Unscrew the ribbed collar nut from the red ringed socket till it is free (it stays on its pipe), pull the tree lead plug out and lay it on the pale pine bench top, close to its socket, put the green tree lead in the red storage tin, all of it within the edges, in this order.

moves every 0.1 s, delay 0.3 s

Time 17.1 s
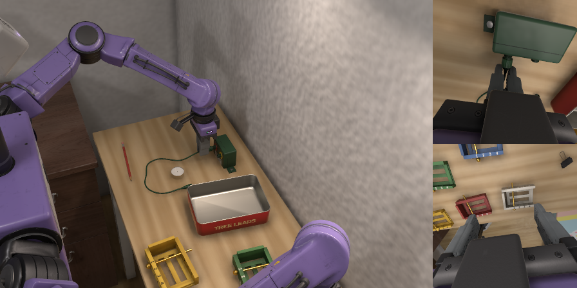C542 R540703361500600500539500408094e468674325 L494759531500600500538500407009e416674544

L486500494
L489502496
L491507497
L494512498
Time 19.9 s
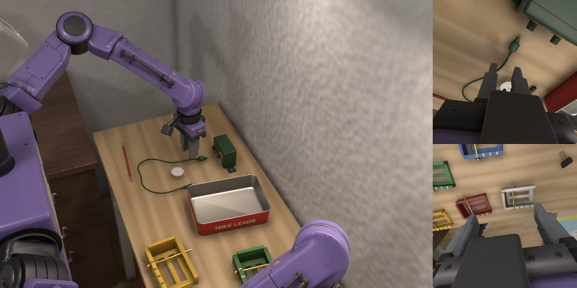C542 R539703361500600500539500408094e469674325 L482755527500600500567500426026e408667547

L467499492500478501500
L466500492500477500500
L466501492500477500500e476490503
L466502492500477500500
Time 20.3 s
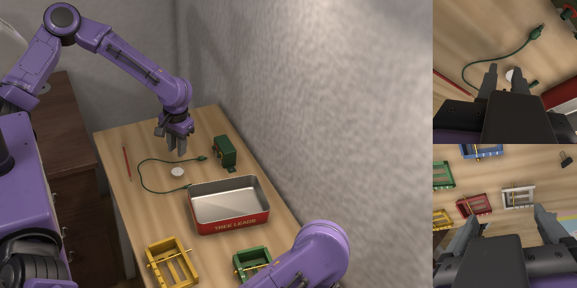C542 R539703361500600500539500408094e469674325 L472753524500600500584500447026e400661547

L466504492499477501500
L467506492500478501500
L467508492500478501500e482492500
L468510492500478501500
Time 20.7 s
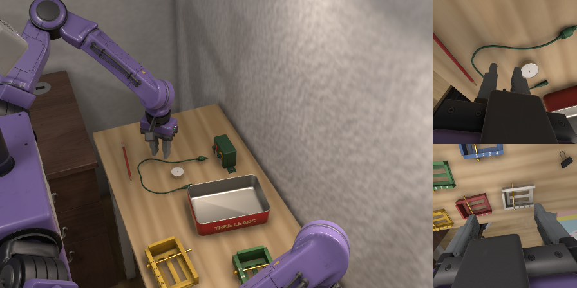C542 R539702361500600500539500408094e469674325 L460754521500600500596500472026e392658548

L474509494500482500500
L481507495500486500500
L489503497
hold
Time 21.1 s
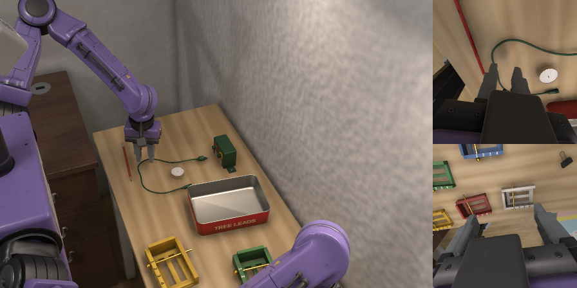C542 R539702361500600500539500408094e469674325 L449757518500600500600500499026e386655548

L499500500
hold
hold
hold
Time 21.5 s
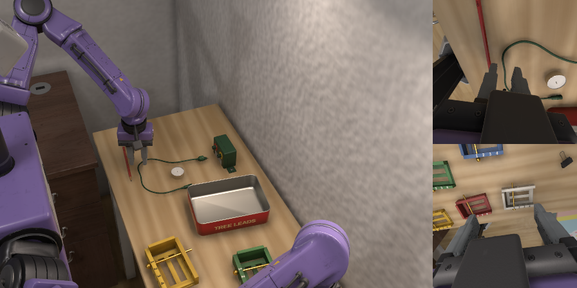C542 R539703361500600500539500408094e469674325 L447758518500600500600500504026e385654547

L500502500500497500491
L499505500500493500500
L499508500500488500500
L498511500500484500500e507499498
L498514499500482500500
L498516499500483500500
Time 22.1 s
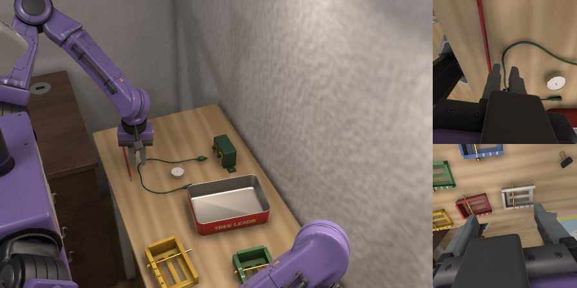C542 R539702361500600500539500408094e468674325 L447759518500600500600500508017e386653547

L498516499500488500500
L499514500
L499510500
L500506500
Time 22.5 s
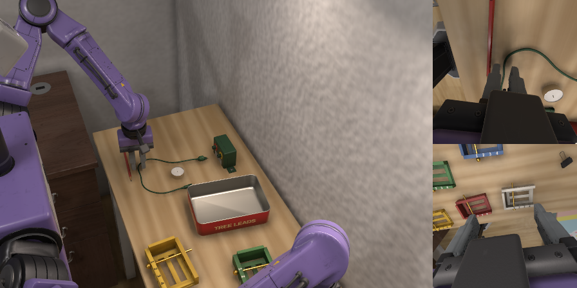C542 R539702361500600500539500408094e469674325 L446764517499600500596501528017e390653545

L500503500
hold
hold
L500500500500500500482
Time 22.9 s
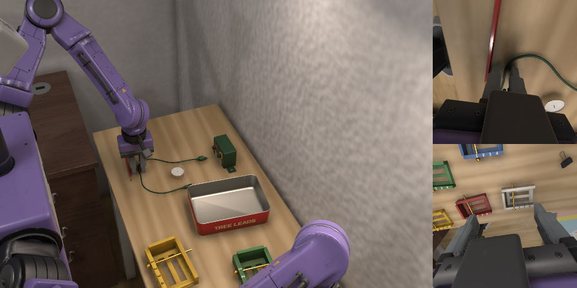C542 R539702361500600500539500408094e469674325 L446767518499600500595501531017e392654545

hold
hold
hold
hold
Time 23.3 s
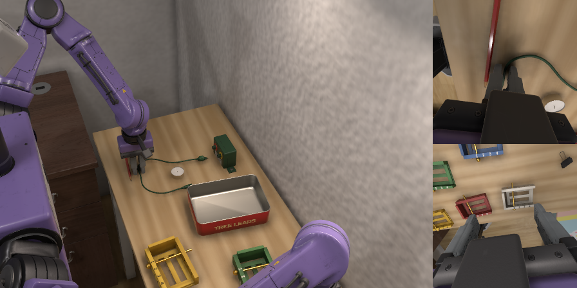C542 R539703361500600500539500408094e469674325 L446767517500600500595500531003e392653545

hold
L500495500
L501487500e490497501
L503473500e482493500
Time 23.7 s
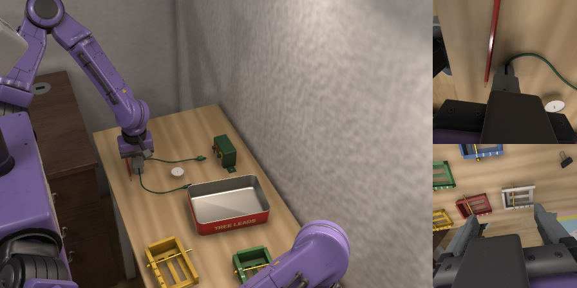C542 R539703361500600500539500408094e469674325 L446767517500600500595500531003e392653545

L504460500e476490498
L505448500500500499500e471485495
L506440500e469484493
L507436500501501498500e469485491
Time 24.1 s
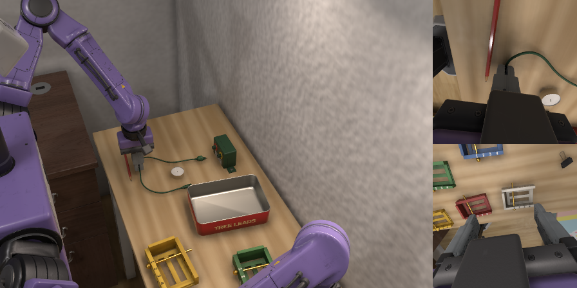C542 R539703361500600500539500408094e469674325 L447759518500600500595500531003e387652545

L507434500501501498500e471487490
L507433500501501498500e473488489
L507433500501501498500e477491491
L507433500501501497500e481499499
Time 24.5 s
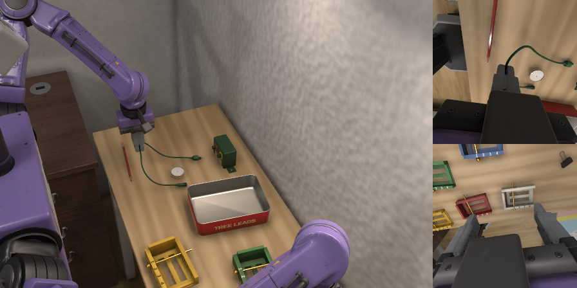C542 R539703361500600500539500408094e469674325 L449738518503600501595497531003e376646542

L507434499501501497500e486505504
L510434498501502497500e494503503
L514437496501502497500e503495495
L526444489501502496500e516485486
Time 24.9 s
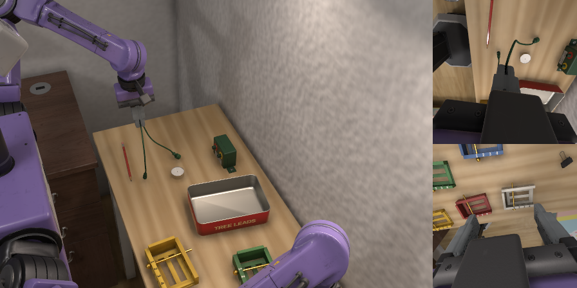C542 R539702361500600500539500408094e469674325 L451715517507600502595493530003e369645541

L538454482501501496500e528480478
L549469475501501495500e541479474
L556482471501501495500e547484473
L559493468501501495500e551488473
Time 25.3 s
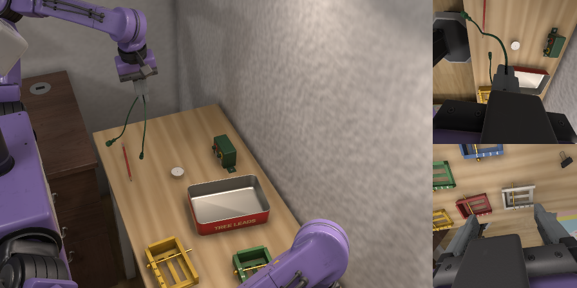C542 R539702361500600500539500408094e469674325 L459695515511599503596489527003e373642537

L560500467501502495500e553494472
L560503467501502495500e553498472
L560504467501502495500e553503470
L561503467501501495500e552507468
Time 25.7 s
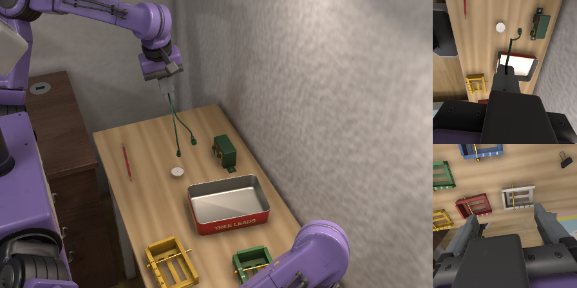C542 R539702361500600500539500408094e468674325 L480691503515599504595484526003e390637528

L560504467501501495500e551511467
L556504469501501495500e547514467
L551503472e542517469
L544503476500501496500e536518471
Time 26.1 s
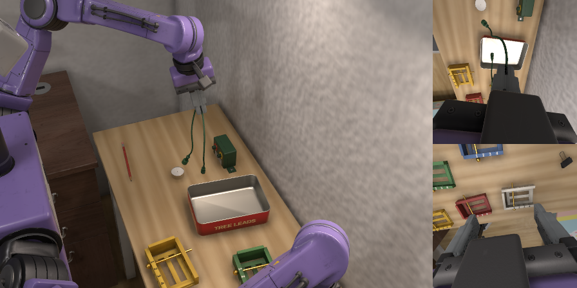C542 R539702361500600500539500408094e468674325 L498692494519598505595480524003e408639517

L538502480500501496500e531518474
L530502484e524516478
L524501487e520514482
L517501490501500498500e514511487
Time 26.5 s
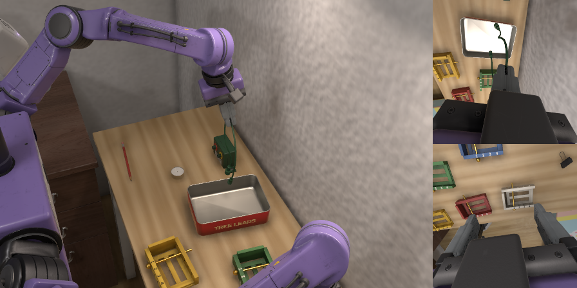C542 R540703361500600500539500408094e468674325 L516693484523597505594476523003e422645507

L511501494e509508491
L506501497
hold
hold
